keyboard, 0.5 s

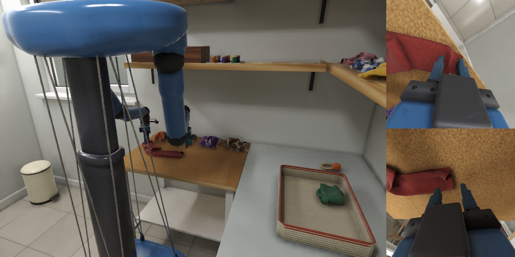R -79 602 1335, -7 100 2, 97 7 -23, 48. L -350 665 1557, 1 100 -3, -38 3 92, 34. Base. Camera 1460, -1 35 94, 100 2 0

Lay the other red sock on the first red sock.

L> d2 s2 k1 l1 x12
